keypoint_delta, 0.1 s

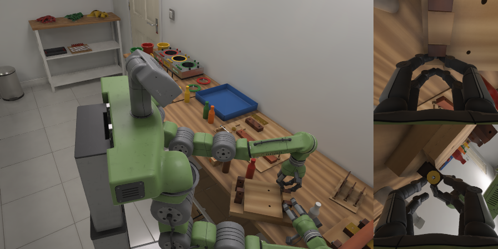R 462 878 657, -3 24 97, -69 -71 15, 32, tips 19 -24 147, 18 24 147, -18 23 147, -18 -23 147. L 473 892 776, -1 100 0, -98 -1 19, 6, tips 18 12 145, 18 -10 144, -18 -4 146, -18 5 145. Base. Camera 961, 2 59 80, 100 -4 0

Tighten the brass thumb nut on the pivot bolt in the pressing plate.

R500500500497497501503504500t500500500i500500500m500500500r500500500 L500500500506499498494499500t500462472i500551447m500552442r500448444 B500500500
